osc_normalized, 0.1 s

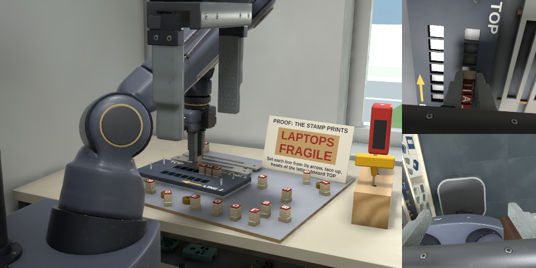R 364 -98 337, 0 0 -100, 0 -100 0, 110. L 13 617 66, 0 -1 -100, 15 99 -1, 16. Base. Camera 553 -505 427, -41 88 -24, 90 43 1

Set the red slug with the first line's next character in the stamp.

[0.000, 0.000, 0.000, 0.000, 0.000, 0.000, -1.00, -0.004, -0.004, -0.011, 0.000, 0.000, 0.000, 0.87, 0.000, 0.000, 0.000]
